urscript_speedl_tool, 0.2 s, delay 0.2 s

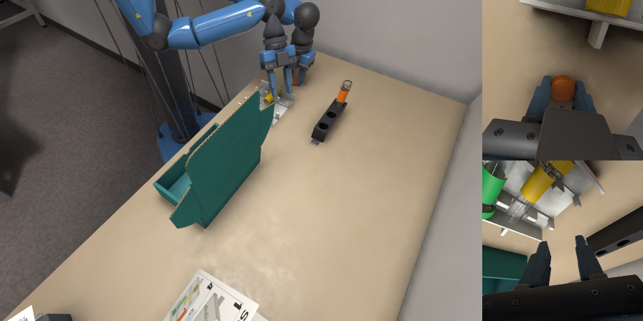R 110 522 592, 17 86 -48, 95 -3 30, 37. L 180 602 741, 0 100 0, -81 0 59, 34. Base. Camera 617, -2 84 54, 100 3 0

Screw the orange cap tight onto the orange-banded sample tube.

speedl(in_tool([-0.058, 0.023, 0.004, -0.07, -0.49, -1.15]), a=5) # right
rq_move(146) # right
speedl(in_tool([-0.002, -0.023, -0.098, 0.02, 0.01, -0.49]), a=5) # left
rq_move(191) # left
set_base([0.000, 0.000, 0.00])
